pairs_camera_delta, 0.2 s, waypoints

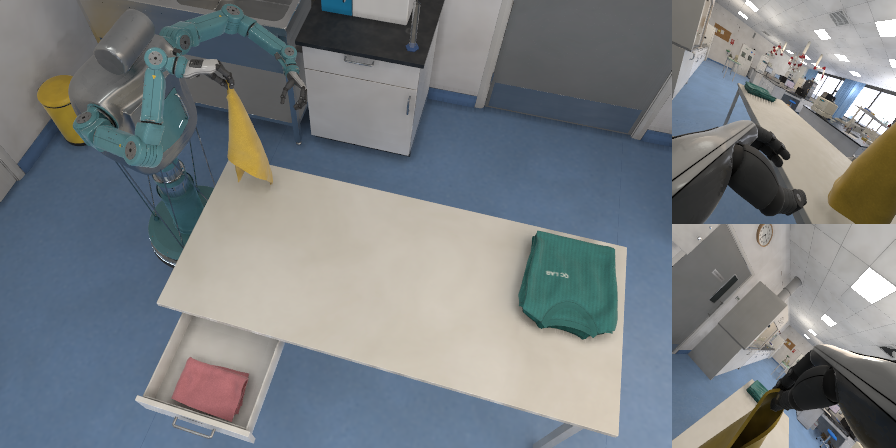R -339 -440 1768, 60 47 65, 80 -23 -56, 0, tips 14 40 126, 22 53 126, 9 53 126. L -187 -488 2269, -41 90 -14, -90 -37 25, 45, tips 15 -17 124, 21 -77 125, 4 -77 125. Base. Camera 2678, -3 -52 -85

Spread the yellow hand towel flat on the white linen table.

R: position x=+0 y=-1 z=+0 rotation rx=+0.1 ry=+0.0 rz=+0.0 thumb thumb_x=+6 thumb_y=+43 thumb_z=-21 index index_x=-3 index_y=-27 index_z=-14 middle middle_x=-4 middle_y=-15 middle_z=-8 | L: position x=+0 y=+0 z=+0 grip=+1 thumb thumb_x=+0 thumb_y=+0 thumb_z=+0 index index_x=+0 index_y=+0 index_z=+0 | base forward=-1 left=+12 turn_left=-1.6
